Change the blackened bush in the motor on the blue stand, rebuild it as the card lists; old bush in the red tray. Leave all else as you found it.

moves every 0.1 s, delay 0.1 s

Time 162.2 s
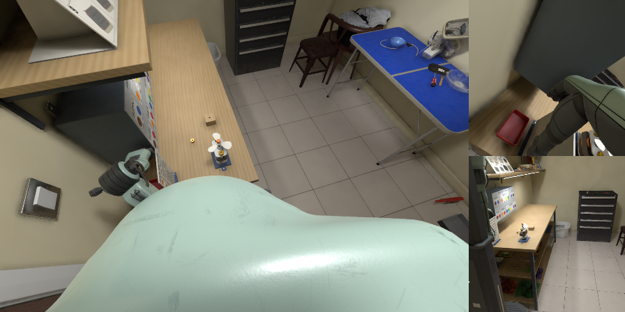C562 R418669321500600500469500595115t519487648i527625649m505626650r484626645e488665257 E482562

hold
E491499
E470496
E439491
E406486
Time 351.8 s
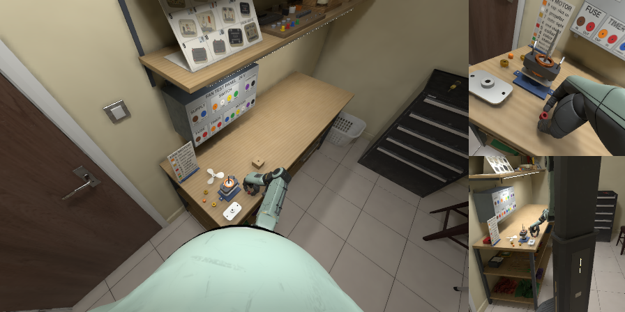C552 R526736371489598487426500567006t519539649i521575650m508553590r487549580e525659286 E505552

Rt500505500i500496500
Rt500501500i500499500
Rt500504499i500497499m500500499r500500499
Rt501508497i501493497m500500496r500500497
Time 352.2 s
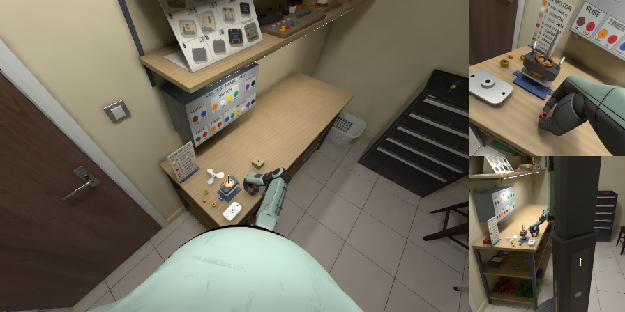C552 R526736371489598487426500567004t519540649i521574650m508553590r487549579e525659286 E505552

Rt501510497i502490497r500500496
Rm500500496
R500494500m500500496r500500497
R500482500t501509497m500500496r500500497
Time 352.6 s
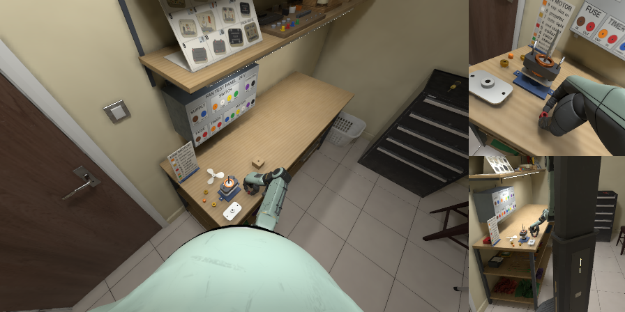C552 R526735371489598487426500567002t520542649i522573650m508553584r487549575e525659286 E505552

R498469500m500500496r500500497
R494457501m500500496r500501497
R488450502
R483449502m500500497r500501497
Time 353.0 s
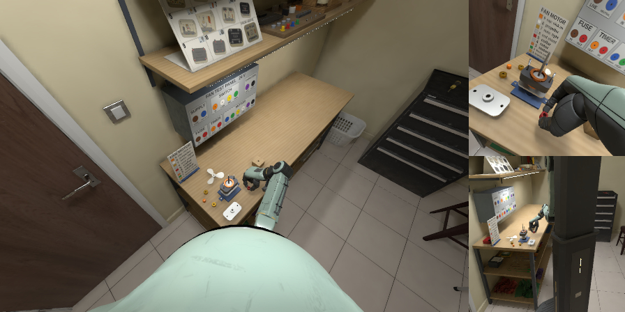C552 R523717372489599488426500567002t520542648i522573650m508553579r487550571e522661283 E505552

R478451503m500500497r500501497
R472453503
R468456504m500501498r500501498
R464460505
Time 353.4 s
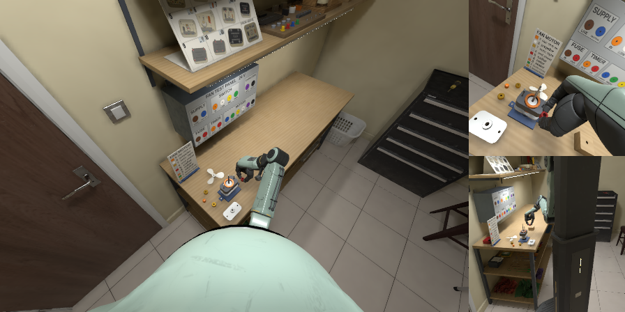C552 R512696373489599487426500567002t520542648i522573650m508553576r487551568e519661284 E505552

R464469504
R468482503
R478496503
R490509502
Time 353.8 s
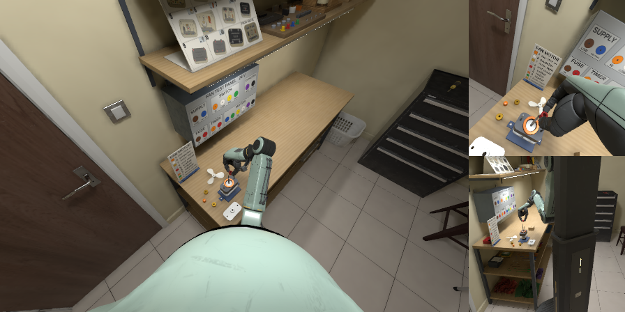C552 R499688374489599487426501567003t520542648i522573650m508554576r486551568e515661286 E505552

R497512500
hold
R500501500
hold
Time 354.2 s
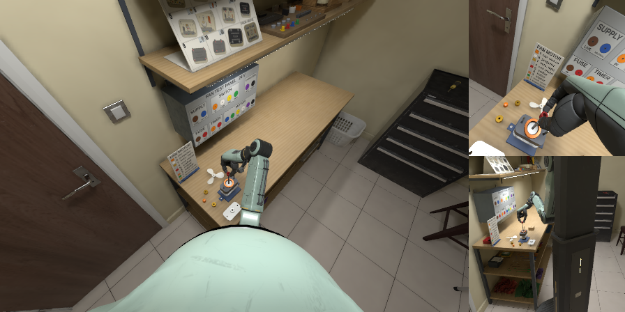C552 R497691374489598487426500567003t520542648i522573650m508554576r486551568e514661285 E505552

hold
R501501500
R501502500
R500508500
R500514500
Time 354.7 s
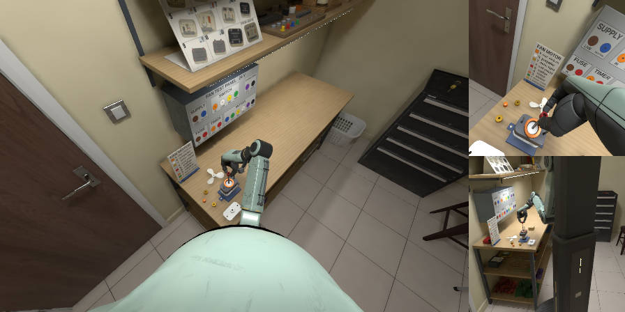C552 R498693374489598487426500567003t520542648i522573650m508554576r486551568e514661284 E505552

R500516500
R500514500
R500511500
R500508500
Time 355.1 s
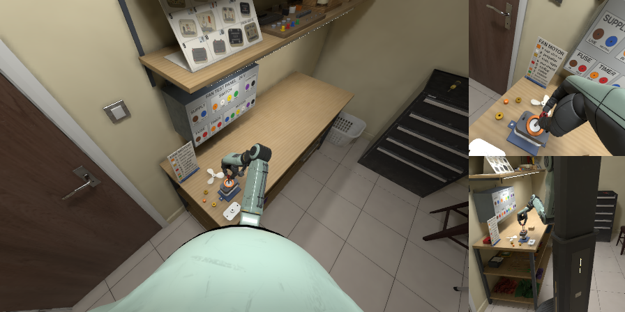C552 R498699374488598487426500567003t520542648i522573650m508554576r486551568e514662283 E505552

hold
hold
hold
R500510500
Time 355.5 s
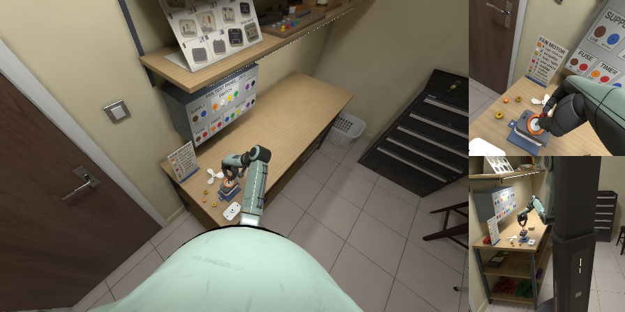C552 R498700374489598487426500567003t520542648i522573650m508554576r486551568e514662283 E505552

R500519500
R500522500
R500521500
R500516500
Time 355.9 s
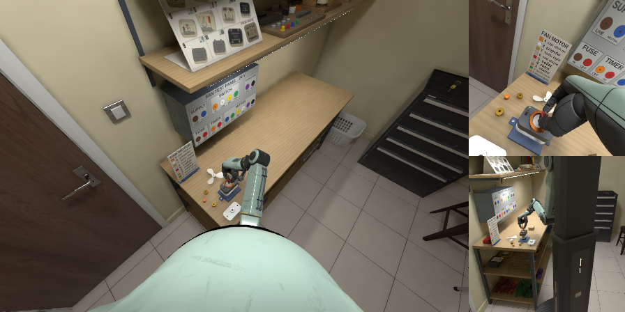C552 R498709374488598487425500567003t520542648i522573650m508554576r486551568e514663282 E505552

R500509500
R500504500
hold
hold
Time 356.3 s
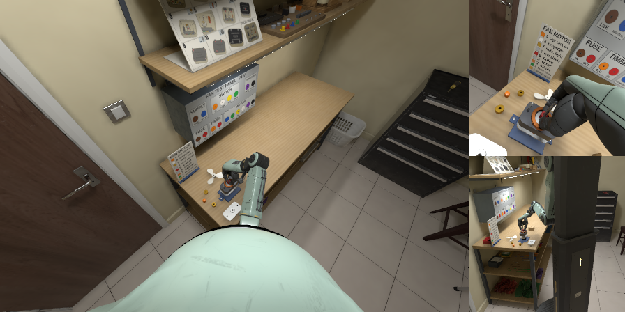C552 R498712374489598487425500567003t520542648i522573650m508554576r486551568e514663281 E505552

Rt501507498i501493498
R500499500500499500500t500502499i500498499
Rt500499500i500501500
R500500500
Rt500499500i500501500
Rt500499500i500501500
Rt500497500i500503500
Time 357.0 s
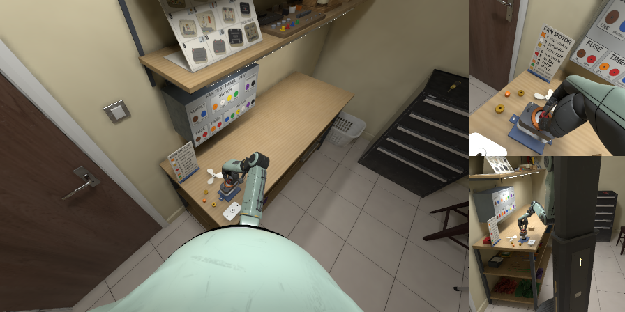C552 R498712374489598487425500566006t520540648i522575650m508554576r486551568e514663282 E505552

R500498500t500492500i499506500m500499503r500499503
R500490500t500489500i498510500m500499507r500499506
R500480500t500488500i498511500m500498509r500499506
R500470500t500488500i499512500m500498506r500499507
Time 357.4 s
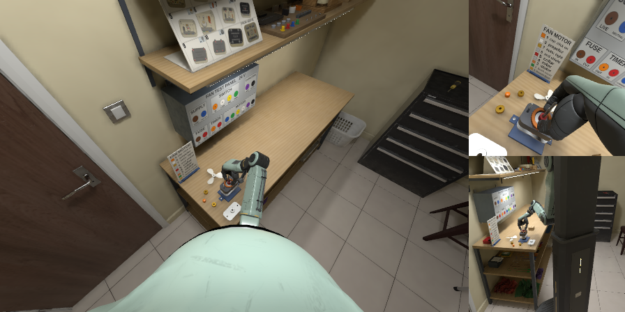C552 R498708374489598487425500566018t520531648i520583650m508553581r487550572e514662282 E505552

R500464500t500488500i500511500m500498505r500499506
R500463500t500488500i500511500m500501505r500499505
R500468497
R502481486500500500500t500495500i500503500
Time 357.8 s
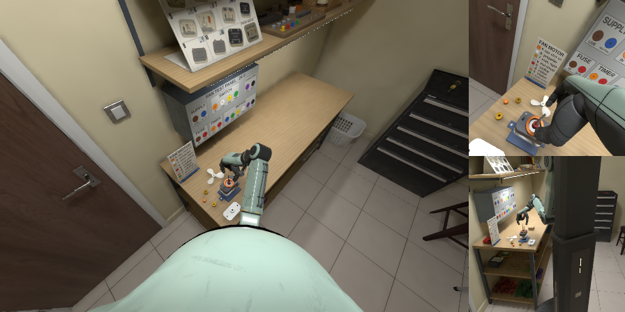C552 R498693374489599487425500566039t520516649i520597650m508552588r487549579e514662284 E505552

R504495473
R505510463501501500500
R506521459
R505529461
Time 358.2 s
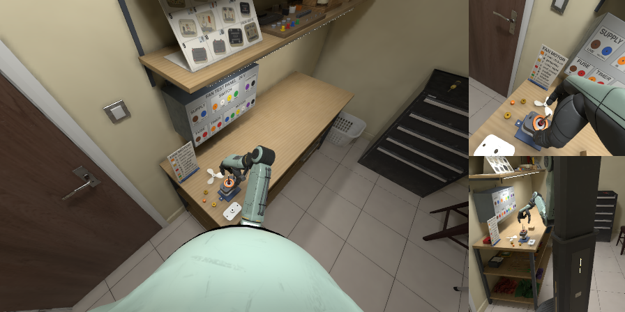C552 R500693362489599489426499567044t520513649i520599650m508553589r487548579e513666270 E505552

R504534466500500499500
R504539471501500499500
R504541475
R503541482
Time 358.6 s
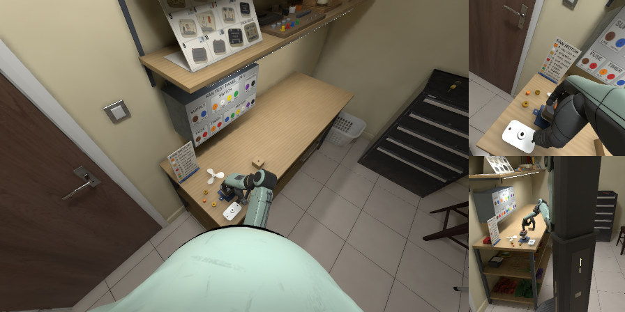C552 R502709347489599490426499567044t520513649i520599650m508553589r487548579e509669254 E505552

R502539489
R501531494
R500519498
R500509500
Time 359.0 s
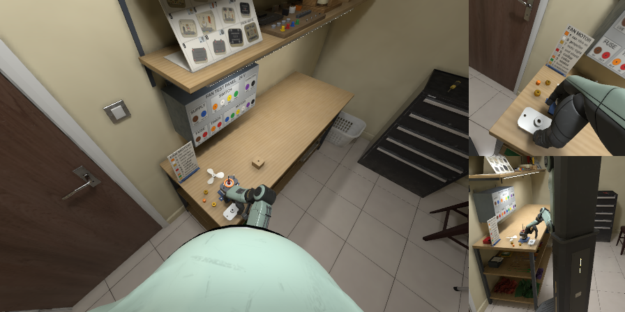C552 R503724343489599490426499567044t520513649i520599650m508553589r487548579e508669250 E505552

hold
hold
hold
R500506500
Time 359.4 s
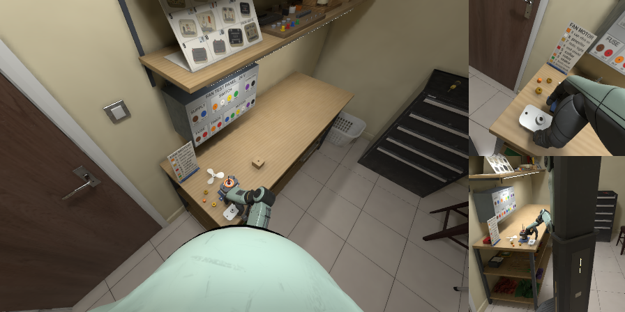C552 R503725343490599490426499567044t520513649i520599650m508553589r487548579e508669250 E505552

R500512500501499500500
R500516500
R500517500500500500500
R500513500
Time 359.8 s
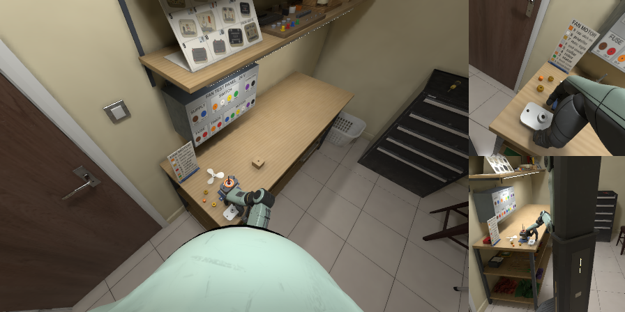C552 R503731343490599491425498566044t520513649i520599650m508553589r487548579e508669250 E505552

R500508500
hold
hold
hold
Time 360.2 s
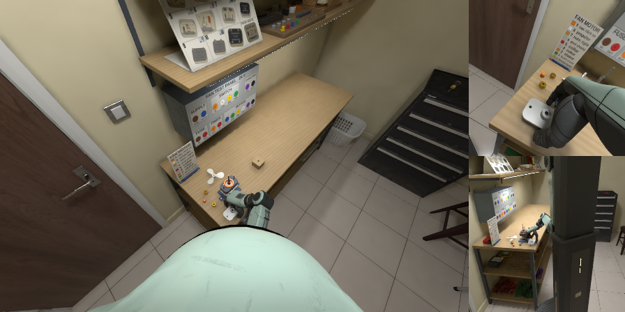C552 R503734343490599491425498566044t520513649i520599650m508553589r487548579e508669251 E505552

Rt500505500i500497500
Rt500506500i500495500
Rt500506500i500495500
Rt500504500i500495500
Rt500504500i500495500
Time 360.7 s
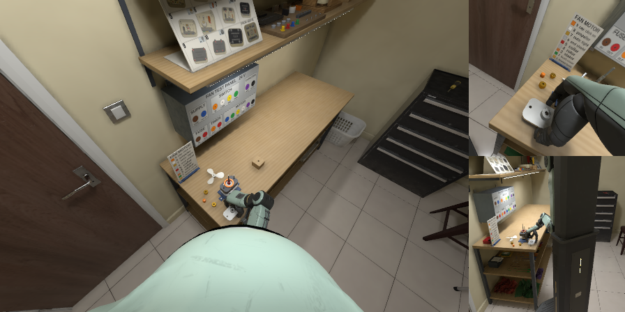C552 R503734343490599491425498566036t520519649i520594650m508553589r487548579e508669250 E505552

Rt500502500i500497500
Rt501509499i501491499m500500497r500500498
Rt501516498i502484498m500499496r500500496
R500494500t501517497i502483497
R500484500t501519497i502481497m500500496r500500496
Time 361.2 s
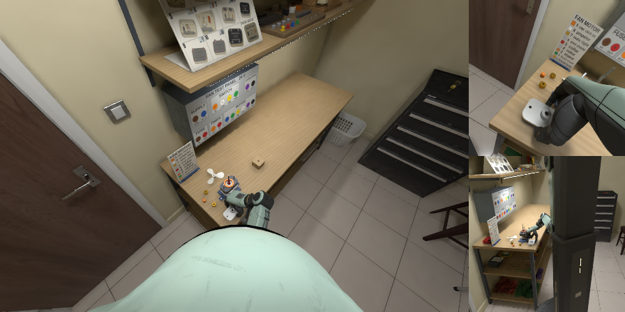C552 R503733343490599491425498566033t520520649i520592650m508552586r487549576e508669250 E505552

R500471502m500500496r500500497
R499459504m500500496r500500497
R499452509m500500496r500501497
R498451513
